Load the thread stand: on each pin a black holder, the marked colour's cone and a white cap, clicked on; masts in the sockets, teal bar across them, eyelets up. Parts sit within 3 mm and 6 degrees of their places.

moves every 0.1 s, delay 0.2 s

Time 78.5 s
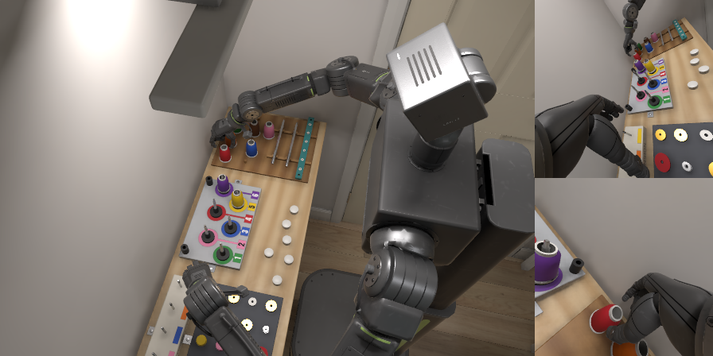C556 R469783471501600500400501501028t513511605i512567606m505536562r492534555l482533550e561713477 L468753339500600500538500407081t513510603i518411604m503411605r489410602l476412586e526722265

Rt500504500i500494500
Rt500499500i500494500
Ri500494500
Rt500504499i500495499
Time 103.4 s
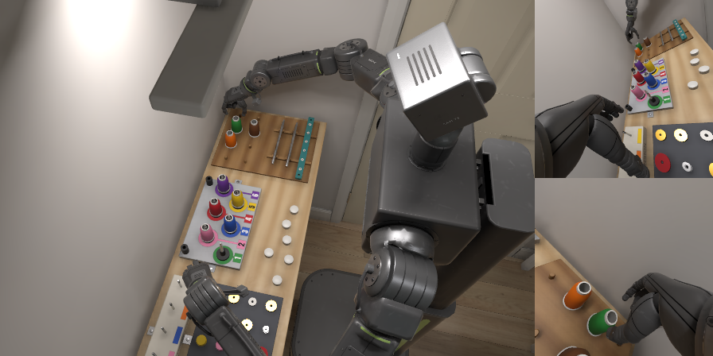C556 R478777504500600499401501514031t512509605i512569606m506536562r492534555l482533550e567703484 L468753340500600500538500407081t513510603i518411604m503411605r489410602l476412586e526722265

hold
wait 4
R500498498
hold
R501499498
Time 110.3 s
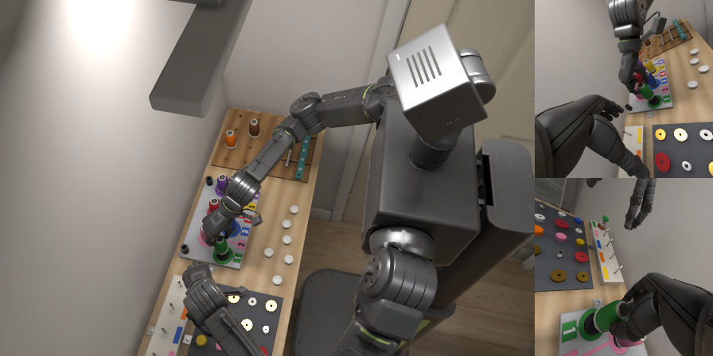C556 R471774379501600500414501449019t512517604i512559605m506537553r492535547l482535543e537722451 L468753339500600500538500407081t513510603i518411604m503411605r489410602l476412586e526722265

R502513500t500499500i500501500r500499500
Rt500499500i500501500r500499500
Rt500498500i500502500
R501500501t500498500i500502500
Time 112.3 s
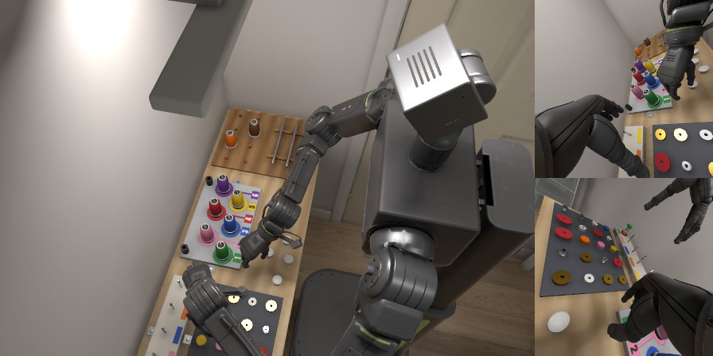C556 R499783366500600500414500449025t513513604i513565605m506537562r492534555l482533550e548732448 L468753339500600500538500407081t513510603i518411604m503411605r489410602l476412586e526722265

R526517488i500501500
R514510494
hold
hold
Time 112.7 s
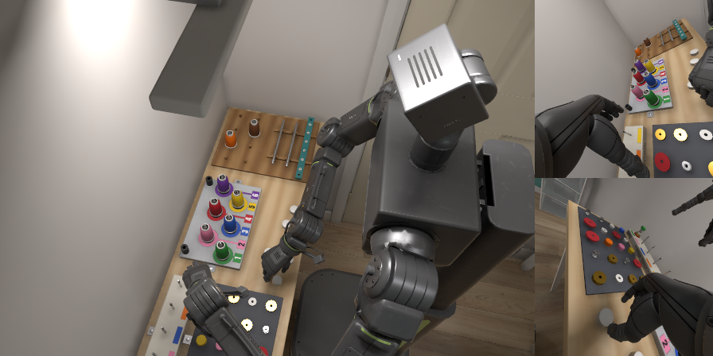C556 R512790360500600500414500449025t513513604i513565605m506537562r492534555l482533550e556739443 L468753339500600500538500407081t513510603i518411604m503411605r489410602l476412586e526722265

hold
hold
R500508501
R499517501t500502500i500497500e499500498
R500521501t500505500i500495500
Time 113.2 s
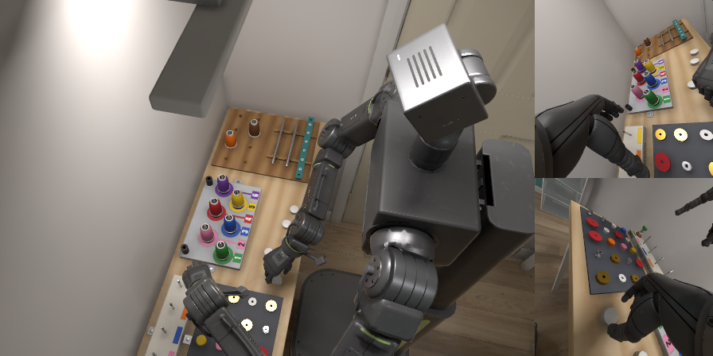C556 R512791360500600500414500449025t513513604i513565605m506537562r492534555l482533550e557739443 L468753339500600500538500407081t513510603i518411604m503411605r489410602l476412586e526722265

R500518501i500495500
R501511501t500504500i500495500
Rt500504500i500495500
R501501500i500495500
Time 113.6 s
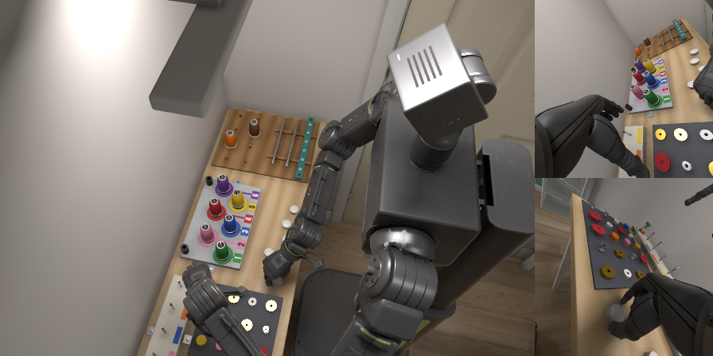C556 R512797360500600500414501449019t513517604i513561605m506537562r492534555l482533550e557740442 L468753339500600500538500407081t513510603i518411604m503411605r489410602l476412586e526722265

Rt500504500i500495500
Rt499500500i500498500
Rt500505499i501495498m500500499r500500499l500500499
R500495501t500509498i501490497m500500497r500500498l500500498
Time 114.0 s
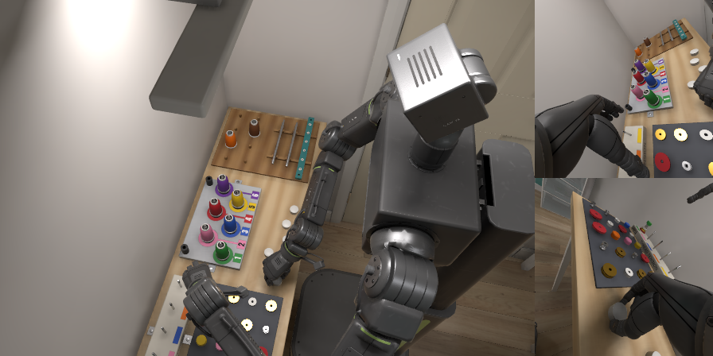C556 R512798360500600500414500449015t513520605i513557606m506537562r492534555l482533550e558740442 L468753339500600500538500407081t513510603i518411604m503411605r489410602l476412586e526722265

R497487503t501512497i501488496r500500497
R488476507i501490497m500500497l501500498
R475467513t501512497i502489497m500500497r500500498l501500498
R463463519r500500498
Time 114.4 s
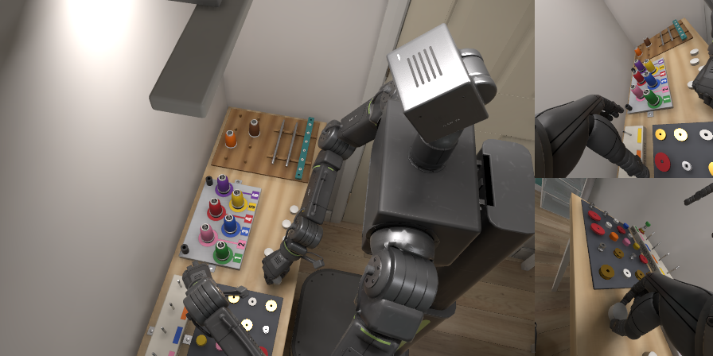C556 R511796360500600500414500449013t513521604i513555605m506537560r492534553l482533548e557740442 L468753339500600500538500407081t513510603i518411604m503411605r489410602l476412586e526722265

R454464522m500500497r500500498l500500498e470477516
R450466525r500500498l500500498e469474515
R448468526e470473514
R447469526m500500498r500500498l500500498e472474512
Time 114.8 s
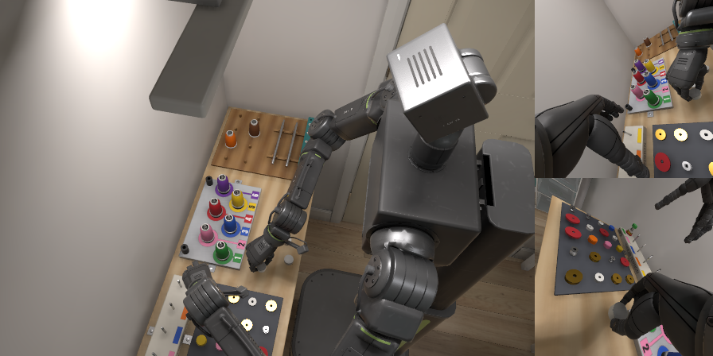C556 R498784366500600500414500449012t513521604i513555605m506537557r492533551l483533546e550734447 L468753339500600500538500407081t513510603i518411604m503411605r489410602l476412586e526722265

R448470526e474474509
R453475523500501500500e478477506
R462483519m500501498r500501499l500501499e483482503
R475491513
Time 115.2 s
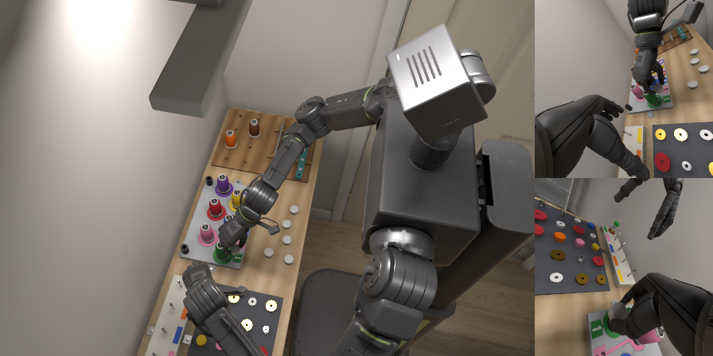C556 R480774375501600500414501449012t513521604i513555605m506537555r492533549l482533544e540725451 L468753339500600500538500407081t513510603i518411604m503411605r489410602l476412586e526722265

hold
R496497503500500501500
Rr500501499l500501499
hold
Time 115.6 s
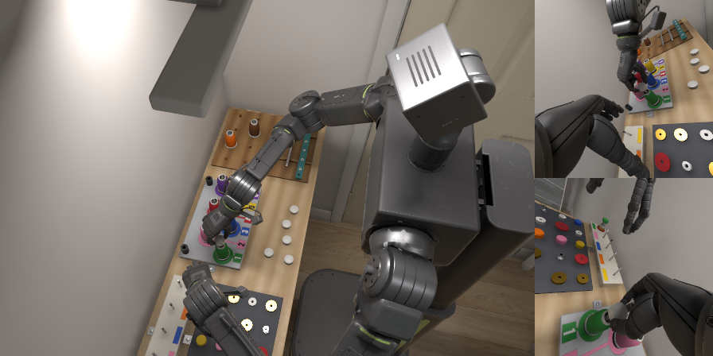C556 R472771379501600500414501449013t513521604i513555605m506538553r492534548l482534544e536721452 L468753339500600500538500407081t513510603i518411604m503411605r489410602l476412586e526722265

hold
R502504500
R502508500r499501499
R502511500
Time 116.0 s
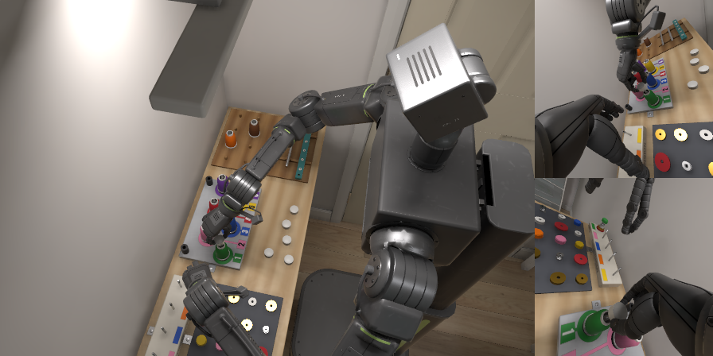C556 R471771379500600500414500449013t513521604i513555605m506538553r492535547l482535543e536721452 L468753339500600500538500407081t513510603i518411604m503411605r489410602l476412586e526722265

R502511501t501508498i501492498r500501500
R501510501t500503500i500497500r501500500
R501509501t500499500i500501500
R501506500t500499500i500501500r500499500
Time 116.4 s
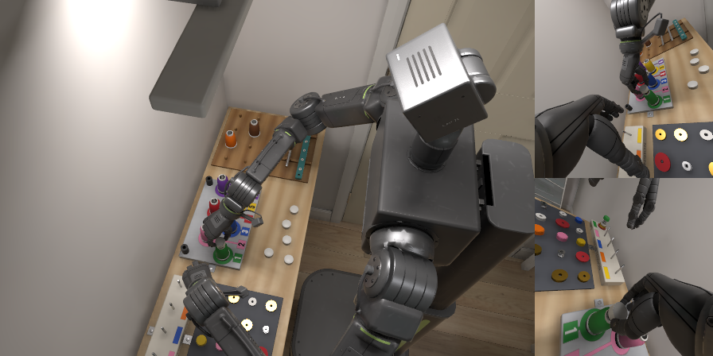C556 R472774379500600500414500449013t513521604i513555605m506538553r492536547l482535543e537722451 L468753339500600500538500407081t513510603i518411604m503411605r489410602l476412586e526722265

Rt500498500i500502500
Rt500498500i500502500
Rt500494500i500506500m500500501r500500501l500500501
Rt500495500i500506500m500499505r500500503l500499503
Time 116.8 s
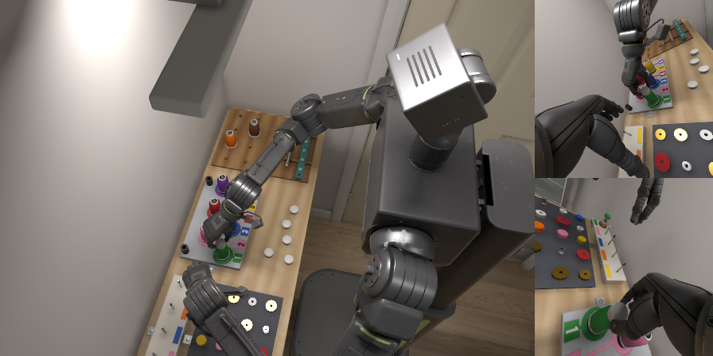C556 R472776379500600500414500449016t513519604i513558605m506538553r492535547l482535543e537723451 L468753339500600500538500407081t513510603i518411604m503411605r489410602l476412586e526722265

Ri500505500m500498506r499501504
Ri500503500m500499506r500499505l501499505
R501494501m500500505l500500503
R501484501r500500503l500500503
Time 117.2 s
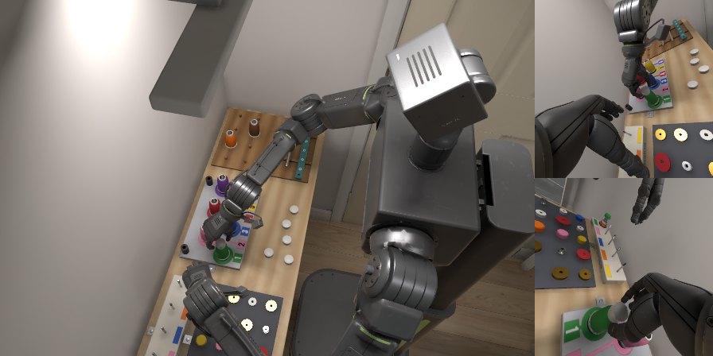C556 R472776379500600500414500449023t513514604i513564605m506536558r492535550l482534545e537723450 L468753339500600500538500407081t513510603i518411604m503411605r489410602l476412586e526722265

R498480498r500500502
R492484494
R486492491
R484498490m499500501r500500501l501500501
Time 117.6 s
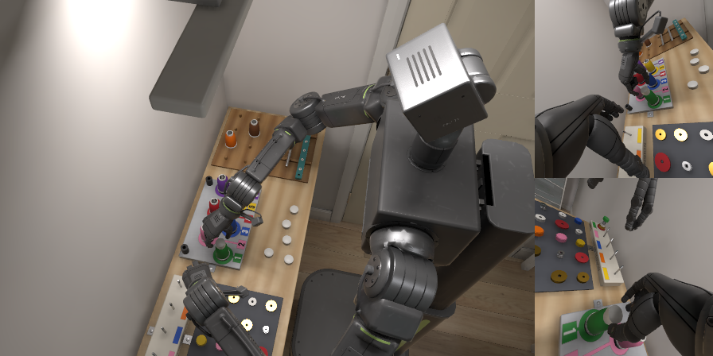C556 R471772379500600500414500449024t513514604i513565605m506537562r492535554l482534549e536722451 L468753339500600500538500407081t513510603i518411604m503411605r489410602l476412586e526722265

R487503492r500499501l501499501
R493508495
R498512499
R501514500
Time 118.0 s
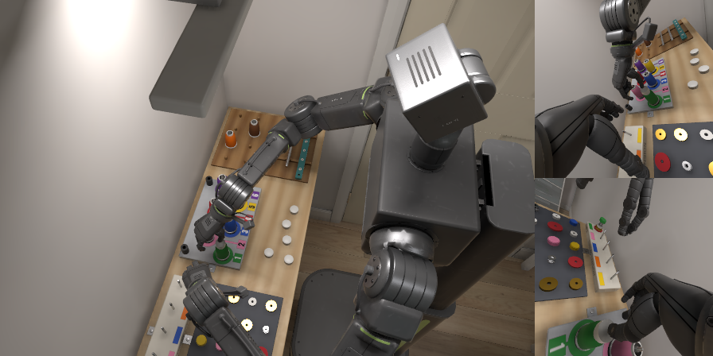C556 R466772376501600500414501449024t513514604i513565605m505536562r492534555l482533550e533721447 L468753339500600500538500407081t513510603i518411604m503411605r489410602l476412586e526722265

R502514501
R501514502
hold
Rt501501501
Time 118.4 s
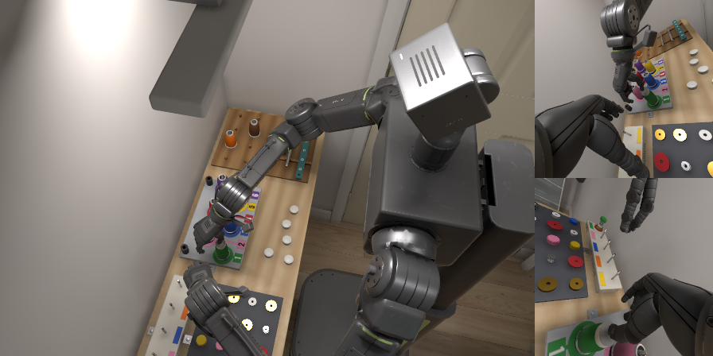C556 R466773375501600500414501449025t512513604i513565605m505537562r492533555l482533550e532721445 L469753339500600500538500407081t513510603i518411604m503411605r489410602l476412586e526722265

Rt501501502
hold
R502512503t501502502
R502507503
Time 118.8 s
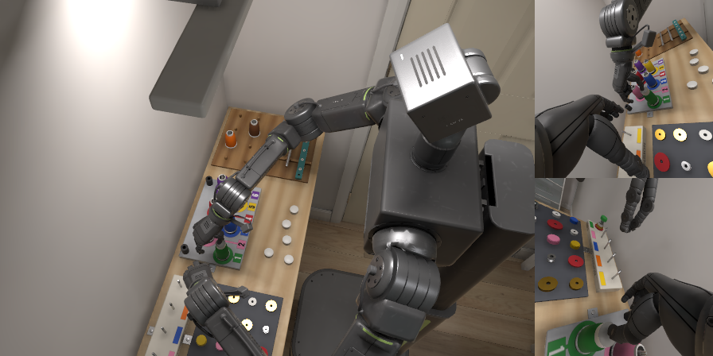C556 R466773375502600501414502449026t512512604i513565605m505537562r492533555l482533550e532721445 L469753339500600500538500407081t513510603i518411604m503411605r489410602l476412586e526722265

R502501503
R504493502
R510487502e503497511
R527487501499501502500e511500516
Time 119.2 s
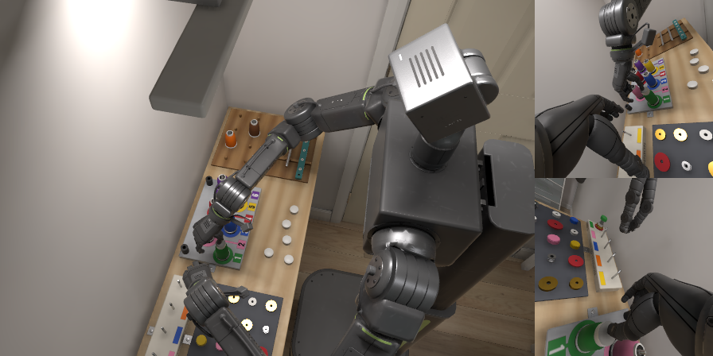C556 R466773375502600501414502449024t513514605i513565605m505537562r492533555l482533550e532721445 L468753339500600500538500407081t513510603i518411604m503411605r489410602l476412586e526722265

R545493501499501501500t500499499
R557506501
R561516501500501500500
R561523501500501500500
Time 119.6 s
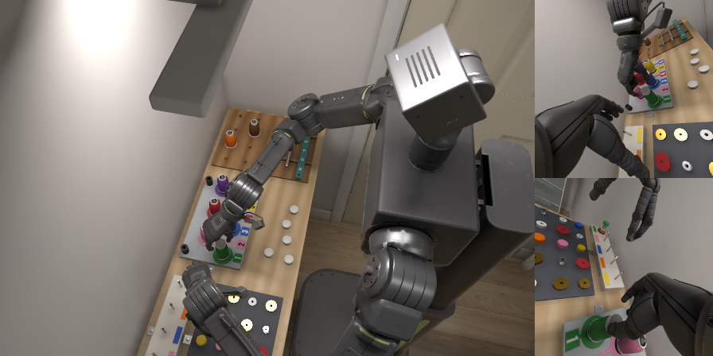C556 R475770375500600500413500450024t513514605i513565605m505537562r492533555l482533550e535721450 L468753339500600500538500407081t513510603i518411604m503411605r489410602l476412586e526722265

R561525501
R560526501500501500500e537516510
R561526501500501499500e537515509
R560526501e538514507
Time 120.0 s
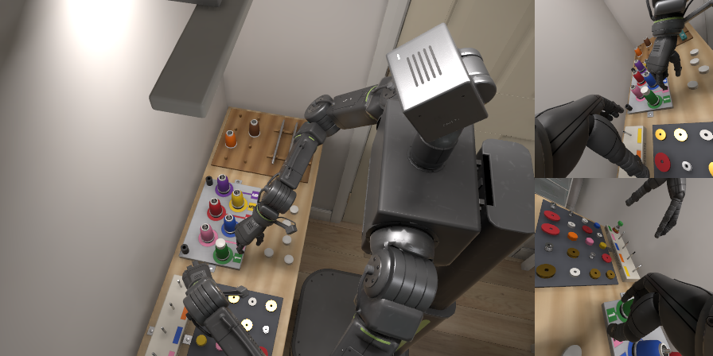C556 R495778376500600500413500451025t513513604i513565605m505537562r492533555l482533550e548728455 L468753339500600500538500407081t513510603i518411604m503411605r489410602l476412586e526722265

R557526500500501499500e538512505
R546524500500501500500e531509503
R533520500
R519513500
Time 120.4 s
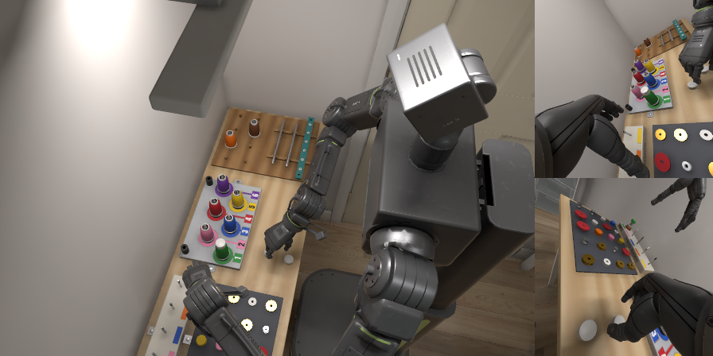C556 R515787376500600500412500452025t513513604i513565605m505537562r492533555l482533550e561733457 L468753339500600500538500407081t513510603i518411604m503411605r489410602l476412586e526722265

hold
hold
hold
hold
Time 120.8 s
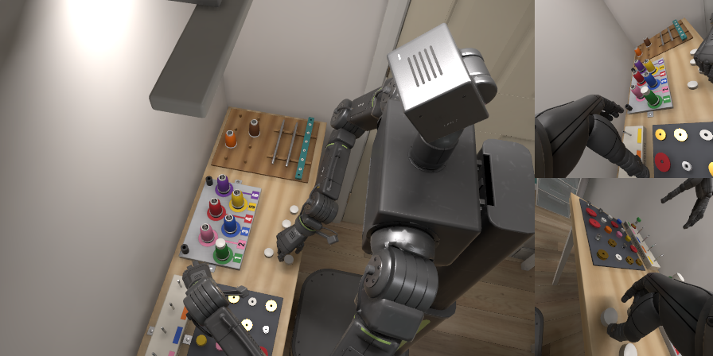C556 R521791376500600500412500453025t513513604i513565605m505537562r492533555l482533550e567735457 L468753339500600500538500407081t513510603i518411604m503411605r489410602l476412586e526722265

R499509501
R498518501t500503500i500497500
R499521500t500505500i500495500
R500518500
R501511500t500505500i500495500
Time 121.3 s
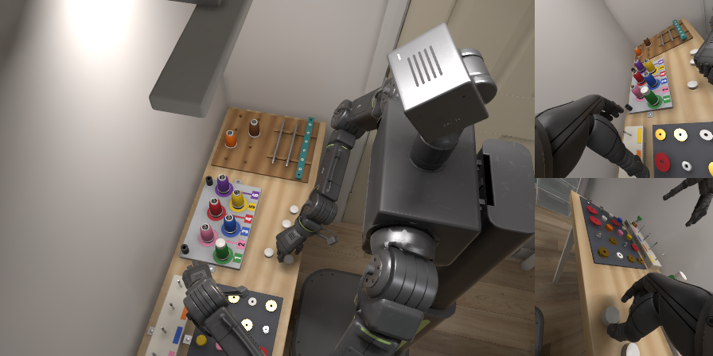C556 R521793376500600500412500452024t513514604i513565605m505537562r492533555l482533550e567735457 L468753339500600500538500407081t513510603i518411604m503411605r489410602l476412586e526722265

Rt500504500i500495500
Rt500504500i500495500
Rt499504500i499495500
Rt500502499i500497499
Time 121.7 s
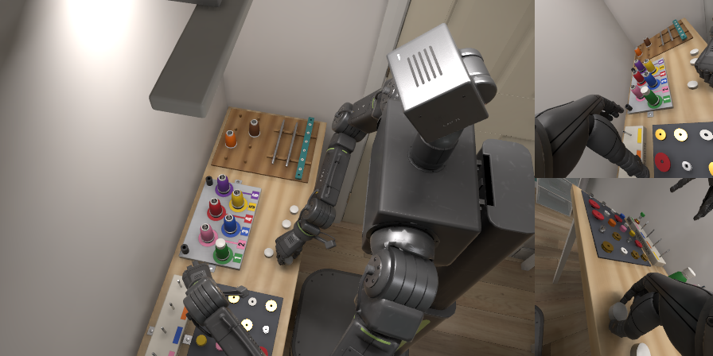C556 R521798376500600500412500452016t513519605i513559605m505536562r492533555l482533550e568736456 L468753339500600500538500407081t513510603i518411604m503411605r489410602l476412586e526722265

Rt500507498i501493498m500500498r500501499l500500499
R500496501t501511497i502488496m501500497r500500497l500500498
R498488501t501512497
R491476503m500500497l501500498
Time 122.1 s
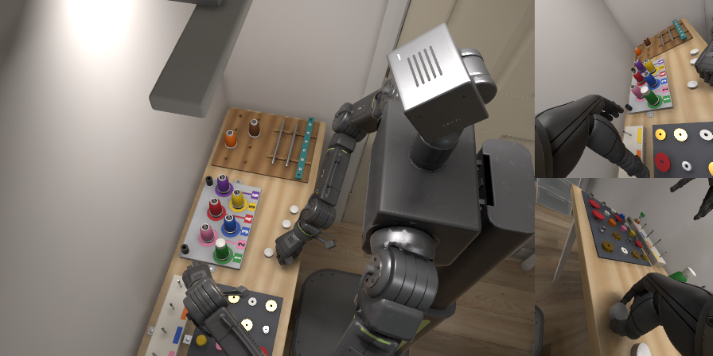C556 R521798376500600500412500452014t513520604i513557605m505537562r492534555l482533549e568736455 L468753339500600500538500407081t513510603i518411604m503411605r489410602l476412586e526722265

R479466507500501500500t501510498i501491498m500500497r500500498l501501498
R466463510t500506499i500495499r500500498e473484510
R455466513t500505499i500496499m500500497r500500498l500500498
R448472515r500501498l500500498
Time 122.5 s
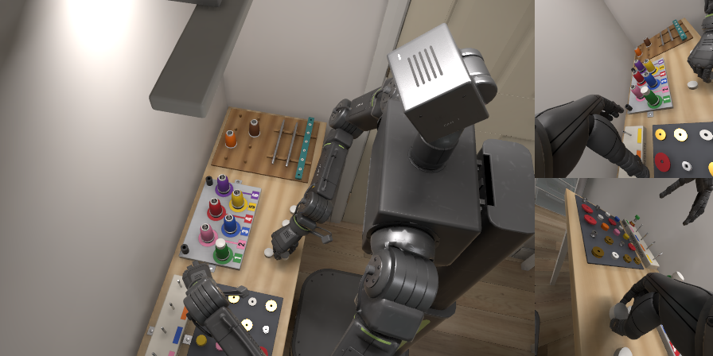C556 R516790377500600500412500453013t513521604i513556605m505537558r492533552l483533547e566734457 L468753339500600500538500407081t513510603i518411604m503411605r489410602l476412586e526722265

R444477516l500501499
R443479517
R442480517
R442481517500501501500m500500501e468479499
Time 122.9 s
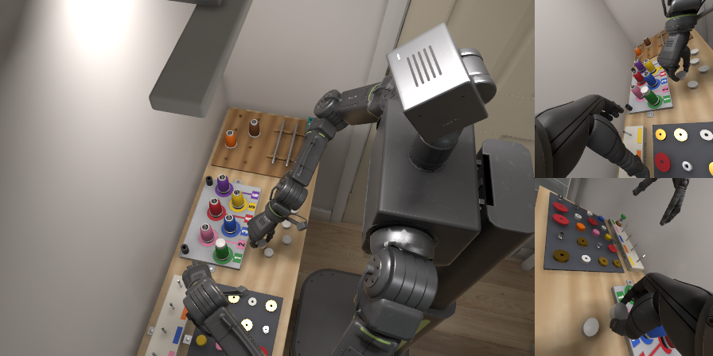C556 R499781382501600500412501453014t513521604i512557605m505537555r492534550l482534545e555728460 L468753339500600500538500407081t513510603i518411604m503411605r489410602l476412586e526722265

R442481517t500506499i501494499
R442481517t500507499i501492499m500501500r499501499
R442482517t501508498i502491498m500501498l500500499
R449486515t501510498i502490498r500501498
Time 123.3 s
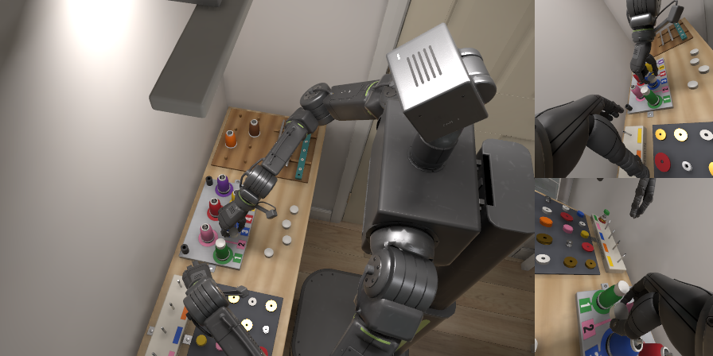C556 R478775388500600500411501454014t513521604i513557605m505537556r492534550l482534545e544721460 L468753339500600500538500407081t513510603i518411604m503411605r489410602l476412586e526722265

R461492512500501500500t501511498i502489497m500500498r500501498l500500498
R475497508i501489497
Rt501512497i501488497m500500499l500501499
R496499502t501510498i501490498
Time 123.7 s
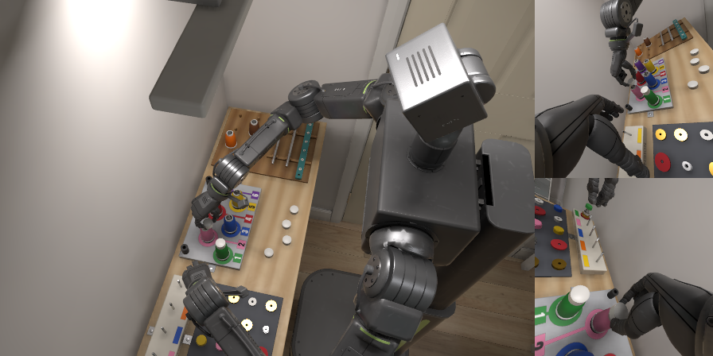C556 R462771393501600500411501454013t513521604i514556605m505537554r492536548l482534544e535716457 L468753339500600500538500407081t513510603i518411604m503411605r489410602l476412586e526722265

Rt500506499i500494499
R501499500t500505499i500495499m500500501r500500501l500499501
Rm500500502
Rr500499502l500499502
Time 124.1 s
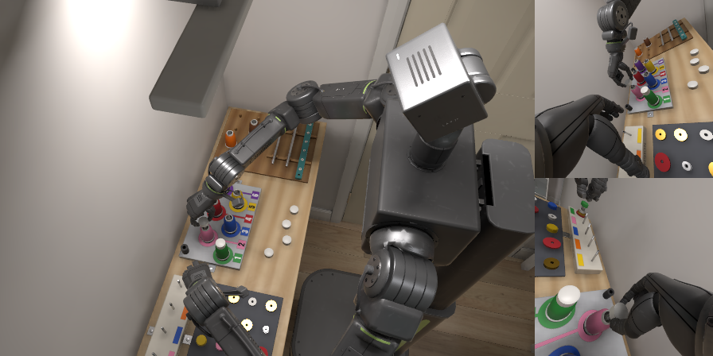C556 R459771394501600500411501455014t513521604i513557606m505537553r492536547l482535543e534715456 L468753339500600500538500407081t513510603i518411604m503411605r489410602l476412586e526722265

Rm500500502
R502501500
R503504499
R503508499
R503510499
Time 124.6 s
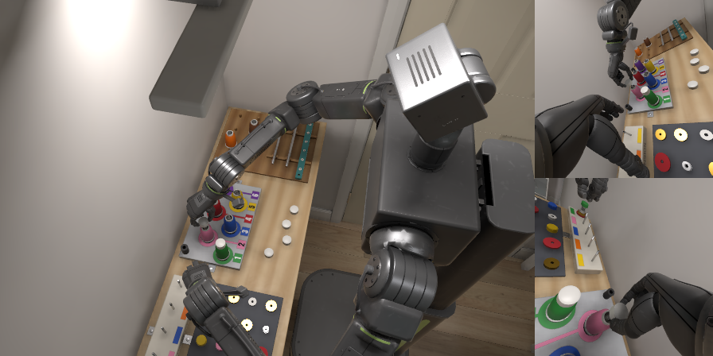C556 R460771393501600500411501455014t513521604i512557606m505537556r492535549l481534545e534715456 L468753339500600500538500407081t513510603i518411604m503411605r489410602l476412586e526722265

R502510500t500503499i500497499
R501510501t500499500i500499500
R501508501i500501500
Rt500498500i500502500
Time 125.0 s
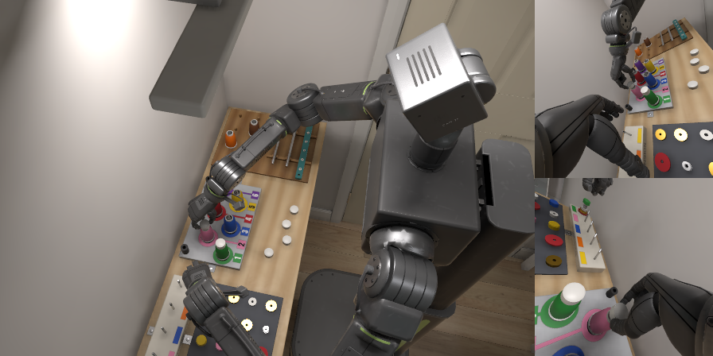C556 R460775393501600500411501455014t513520604i512557605m505537556r492535549l481534545e534717455 L468753339500600500538500407081t513510603i518411604m503411605r489410602l476412586e526722265

Rt500498500i500502500
Rt500497500i500503500
Rt500494500i500507500m500500502r500500502l500500501
Rt500496500i500506500m500499504r500499504l501499503
Rt500497500i500504500m500500505
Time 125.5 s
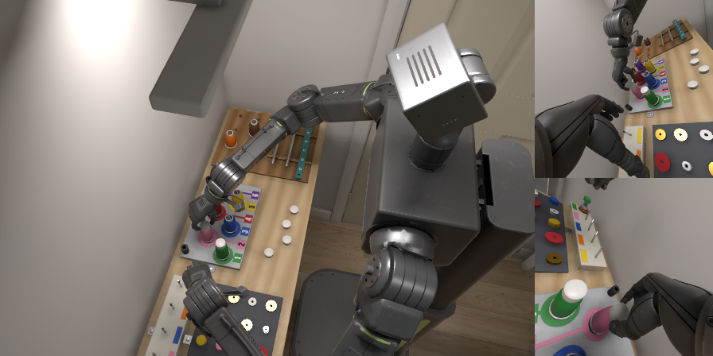C556 R460776393501600500411501455018t513518604i512560606m505537556r492535549l481534545e535717454 L468753339500600500538500407081t513510603i518411604m503411605r489410602l476412586e526722265

R501497500m500500504r500499504l501499503
R501489500m500500503r500500502
R500481500r500500502
R494482497l500500501
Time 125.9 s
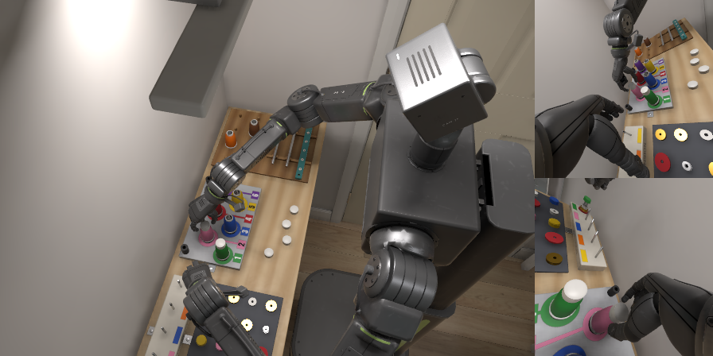C556 R460776393501600500411501455025t513514604i512565606m505537561r492534553l482533548e535717454 L468753339500600500538500407081t513510603i518411604m503411605r489410602l476412586e526722265

R488488494l500500501
R484496492
R484501492
R489507495
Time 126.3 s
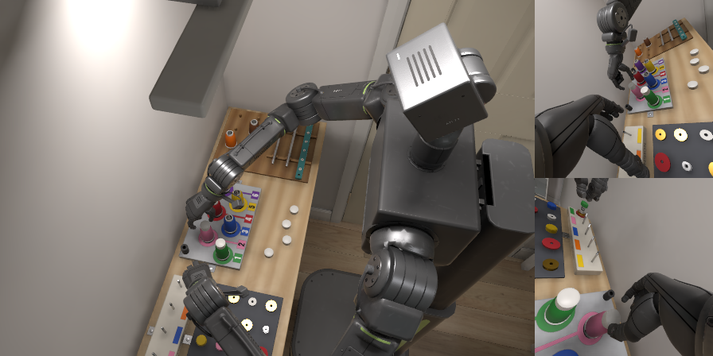C556 R458771392501600500411501455025t513513604i512565606m505537562r492534555l482533549e533716454 L468753339500600500538500407081t513510603i518411604m503411605r489410602l476412586e526722265

R495510498
R499513500e498502495
R501514500
R502514501
